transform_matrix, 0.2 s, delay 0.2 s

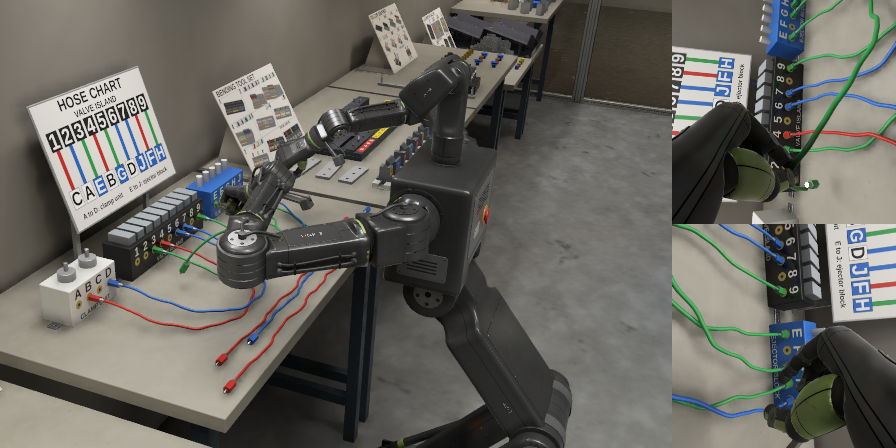R 525 -302 982, 36 -36 -86, 71 70 0, 14, tips 15 27 124, 15 67 125, 7 43 74, -10 40 66, -22 39 59. L 486 99 1007, 45 24 -86, -59 80 -8, 0, tips 13 -39 125, 17 -52 126, 6 -45 63, -10 -43 56, -22 -42 51. Base. Camera -299 1544 1804, 31 -85 -43, -93 -36 5
right matrix: -0.607 0.710 0.359 0.525 0.612 0.705 -0.358 -0.302 -0.507 0.002 -0.862 0.982; gripper: 0.014; thumb: 0.015 0.027 0.124; index: 0.015 0.067 0.125; middle: 0.007 0.043 0.074; ring: -0.010 0.040 0.066; little: -0.022 0.039 0.059
left matrix: -0.674 -0.590 0.446 0.486 -0.547 0.803 0.236 0.099 -0.497 -0.085 -0.864 1.007; gripper: 0.000; thumb: 0.013 -0.039 0.125; index: 0.017 -0.052 0.126; middle: 0.006 -0.045 0.063; ring: -0.010 -0.043 0.056; little: -0.022 -0.042 0.051
base: 0.000 0.000 0.000

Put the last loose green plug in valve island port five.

right matrix: -0.606 0.710 0.359 0.525 0.612 0.704 -0.359 -0.302 -0.508 0.002 -0.861 0.983; gripper: 0.013; thumb: 0.015 0.026 0.125; little: -0.021 0.039 0.059
left matrix: -0.692 -0.559 0.457 0.509 -0.521 0.825 0.220 0.135 -0.500 -0.085 -0.862 1.000; thumb: 0.016 -0.054 0.120; index: 0.019 -0.039 0.121; middle: 0.007 -0.044 0.063; little: -0.021 -0.041 0.051
